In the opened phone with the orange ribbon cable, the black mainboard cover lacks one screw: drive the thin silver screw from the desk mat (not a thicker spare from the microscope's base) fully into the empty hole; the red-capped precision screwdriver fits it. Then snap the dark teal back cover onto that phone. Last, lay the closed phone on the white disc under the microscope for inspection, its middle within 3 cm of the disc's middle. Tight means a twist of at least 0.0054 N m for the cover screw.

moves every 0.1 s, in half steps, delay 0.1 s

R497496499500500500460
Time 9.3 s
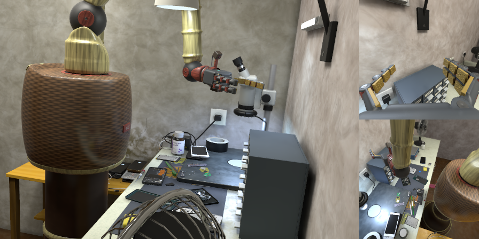C512 R559531531566507425425499434132e489424581

R482494502511502494460
R459488509529504485460
R439484513547506475500
R433482515555508470460
R435482512561514468460
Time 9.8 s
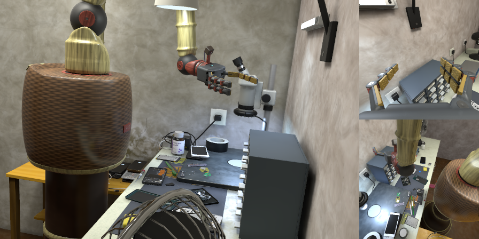C512 R550529534565517426425528440111e479415581

R437484514567518466460
R439484513572524462460
R437486514576530461460
R437484514580536460460
R435484514582542459460
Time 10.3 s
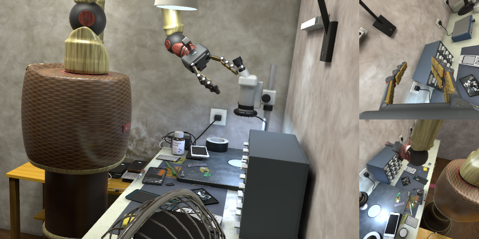C512 R534526538560542431435575489065e455400579

R435484514583548459460
R435484514582554461461
R436484516583562463500
R436484516582568468500
R438484516579574471500
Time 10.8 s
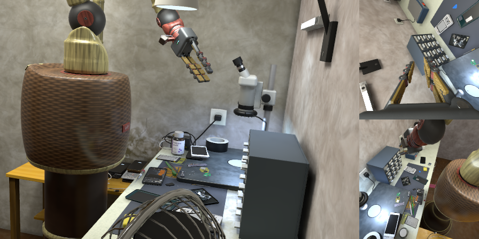C512 R518522542548568445477571567020e427389573

R438484516576578474500
R495500497502500499500
R493502498
hold
hold
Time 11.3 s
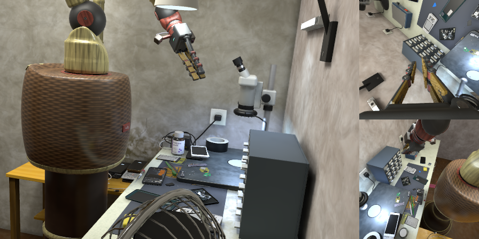C512 R516523543547571448482566573017e424388572

hold
R498506507
R495516516
R493524523
R495520525
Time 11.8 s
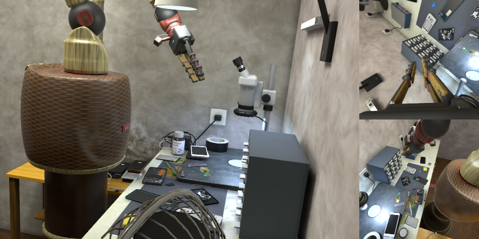C512 R516526546547571447483566573017e427390573

R495512516
hold
hold
hold
hold
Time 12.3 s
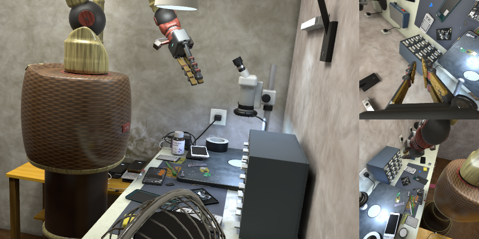C512 R516528548547571447482566573017e428391574

R499498498
hold
R497502499
R496510499e504512501
R496522499e503524501
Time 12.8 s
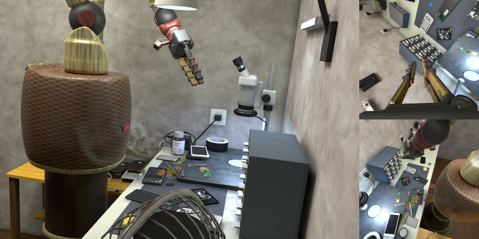C512 R516529548547571447482566573017e429391574

R497532499e502536499
R497538497e504542501
R497546497e509546501
R497550499e511548501
R497546499e504548501
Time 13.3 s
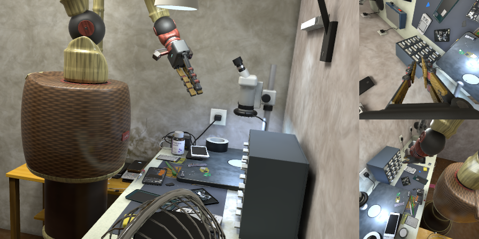C512 R516540548546571447482566573017e430402574

R497542499e502546499
R496540499e502546499
R497540499e503544501
R497540499e503544501
R497540499e502544499
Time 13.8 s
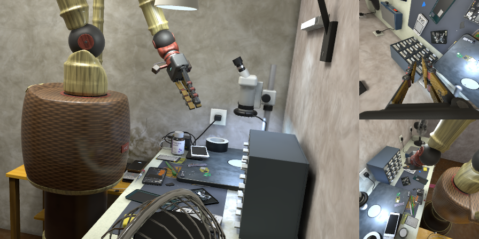C512 R516551548547571447482566573017e430413574

R497542499e504546501
R497540499e502544499
R497540499e502544499
R497542499e503544501
R497542499e503544501
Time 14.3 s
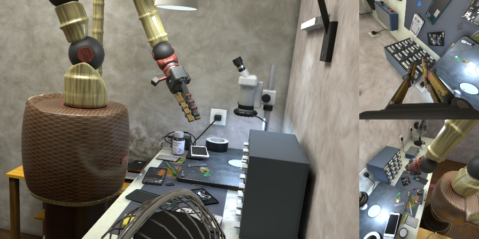C512 R516562548547571447482566573017e430424574

R497538499e502542499
R497536499e500540500
R497538499e504542501
R497540499e504542501
R497540499e504542501
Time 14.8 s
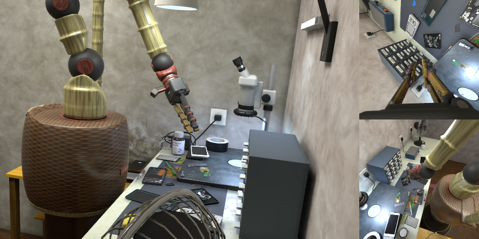C512 R516573548547571447482566573017e430435574

R497536499e500540500
R497534497e500540500
R497534499e500538500
R497536499e504540501
R497536499e504538501
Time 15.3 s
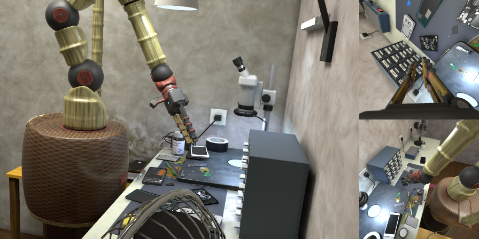C512 R516582548547571447482566573017e430445574

R497534499e503538501
R497534499e502538499
R497530499e500536500
R497522499e495532497
R497512499e493520498
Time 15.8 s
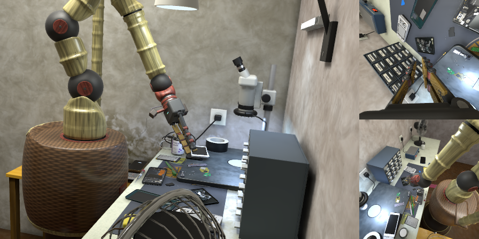C512 R516591548547571447482566573017e429453574

hold
hold
hold
R497498499
hold
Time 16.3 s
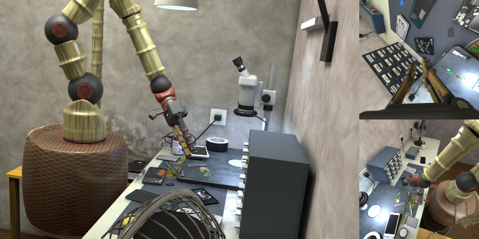C512 R516591548547571447482566573017e429454574

R496496499502502499500
R480490502513514496500
R459484504526528490500
R446478507539542485500
R441478506548552485500
R444478507552562486500
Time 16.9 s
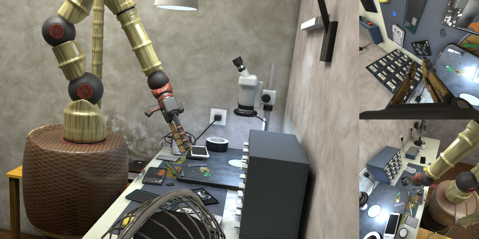C512 R508589549542578453503550586017e416450571

R444480507553570487500
R444480509553578489500
R444480509554584491500e448488502
R444478507551588494500
R442478508548590499500e455500510
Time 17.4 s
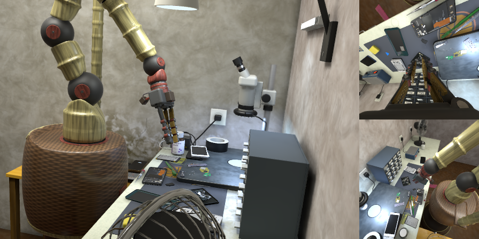C512 R494584552526592470562507578017e402446571

R444478509543590503500e464500513
R444480509540588506500
R444478509532582509500
R444476507529576512500
R442476508523566514500
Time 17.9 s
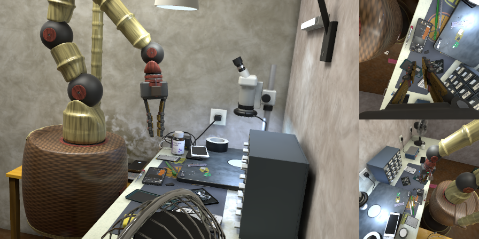C512 R481579554508599490599493515017e393446575

R444478507519556513500
R459484504509536510500
R482492502504516505500
hold
hold
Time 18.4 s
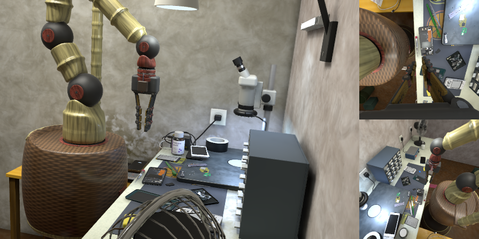C512 R472576556500600500598500482017e390447577

hold
hold
hold
R495496497
R494496495
hold
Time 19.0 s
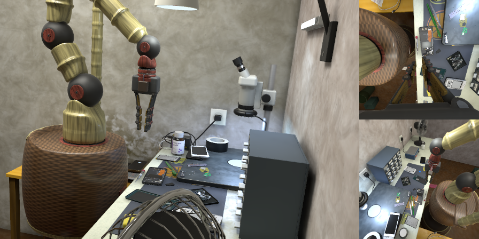C512 R471576555500600500598500482017e390447577

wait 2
R497500499
R497508499e498512501
R497524499e498528501
R497540499e496546501
R498552501e500550500
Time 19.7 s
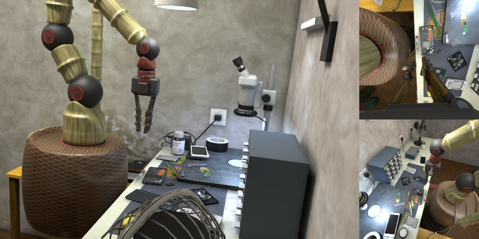C512 R471579555500600500598500482017e390451577

R498560501e506550498
R497556499e506548498
R497548499e500548500
R497542499e496548501
R497542499e498548501
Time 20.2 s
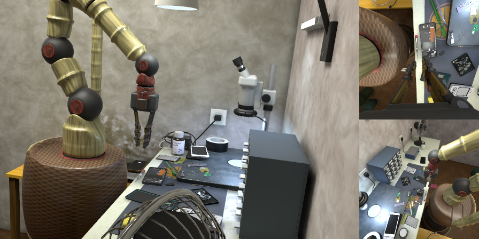C512 R471593555499600500598500482017e391464577

R497544499e500548500
R497540499e496548501
R497528499e490546503
R499512498
hold
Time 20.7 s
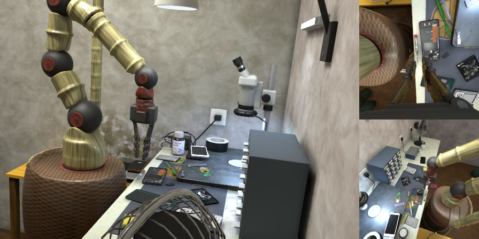C512 R471603555499600500598500482017e389475578

hold
hold
hold
hold
R496514535
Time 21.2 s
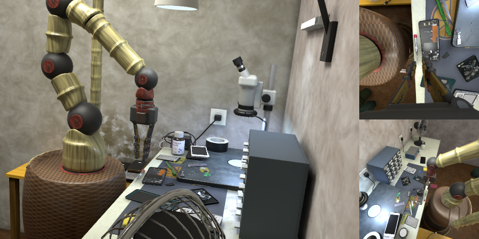C512 R471603555500600500598500482017e390474577

R497534570
R496546592499498498500
R496546592501496497500
R497544591
R496544587
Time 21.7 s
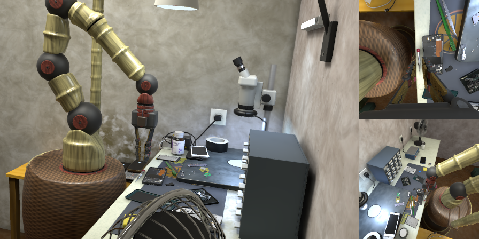C512 R471612573500600499599500484017e394474569

R497540564
R496536539
R497532516
R497528505
R497516499
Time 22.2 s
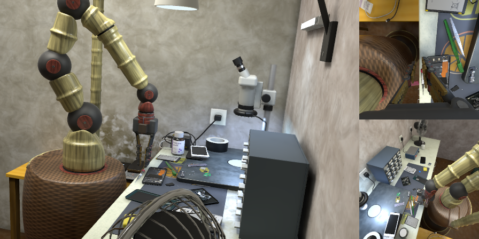C512 R471622585500600499599500484017e405474568

hold
Re484518497
Re484516497
R499498498500498500500
hold
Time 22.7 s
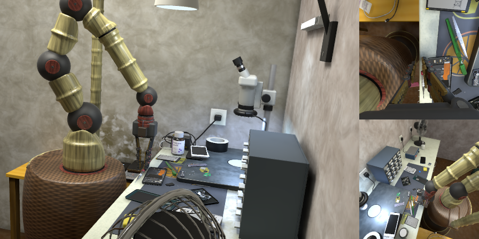C512 R471624585500600500599500484017e404477568

hold
hold
R502498499
R508498498
R512498498
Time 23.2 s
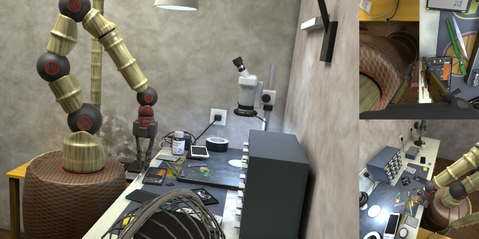C512 R472624585500600500599500485017e405476568

R512496498
R508496498
hold
R499498498
hold
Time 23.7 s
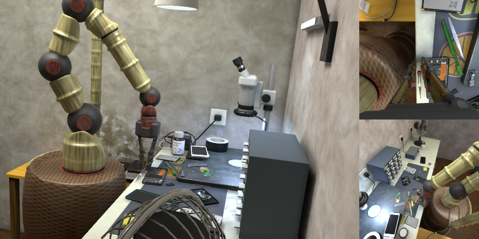C512 R474623585500600500599500485016e407476569

hold
R497498499
hold
R496498493
R496498487
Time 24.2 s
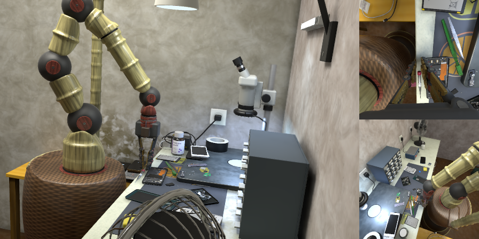C512 R474623585500600500599500485016e406476569

R495500477
R494500468
R493498464
R492498463
R494500475
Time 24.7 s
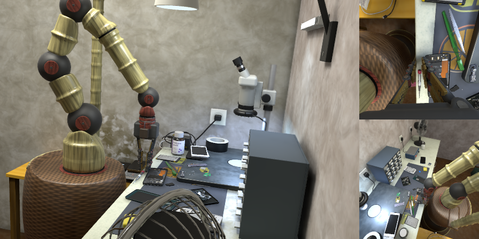C512 R473623579501600501599500485017e403476570

R496500487
hold
hold
hold
R497500499
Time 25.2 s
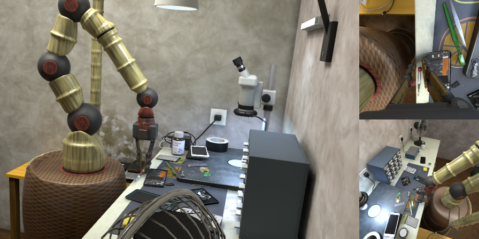C512 R472623576500600500599500485017e403476570

R497502499
R497504499
R499506498
R499506498
R497496499
